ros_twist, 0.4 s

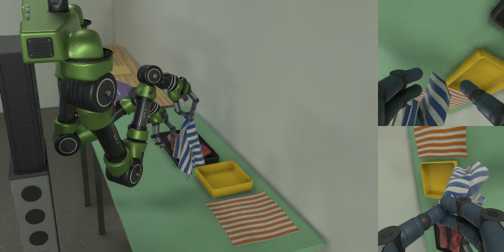R 477 8 397, 44 3 -90, -90 -6 -44, 0, tips 0 -5 142, 12 8 145, -12 7 145. L 437 181 195, 21 -41 -89, 89 46 0, 46, tips 0 32 146, 12 -31 147, -12 -31 147. Base. Camera -27 -1323 1014, 32 85 -43, 94 -34 3

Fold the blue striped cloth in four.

right_twist: {linear: {x: 0.000, y: 0.000, z: 0.000}, angular: {x: 0.00, y: 0.00, z: 0.00}}
right_gripper: {position: 0.000}
right_thumb: {thumb_x: 0.000, thumb_y: 0.000, thumb_z: 0.000}
right_index: {index_x: 0.000, index_y: 0.000, index_z: 0.000}
right_middle: {middle_x: 0.000, middle_y: 0.000, middle_z: 0.000}
left_twist: {linear: {x: -0.027, y: -0.091, z: 0.027}, angular: {x: -0.26, y: -0.18, z: 0.47}}
left_gripper: {position: 0.049}
left_thumb: {thumb_x: 0.000, thumb_y: 0.000, thumb_z: 0.000}
left_index: {index_x: 0.000, index_y: -0.003, index_z: 0.000}
left_middle: {middle_x: 0.000, middle_y: -0.003, middle_z: 0.000}
cmd_vel: {linear: {x: 0.000, y: 0.000}, angular: {z: 0.000}}
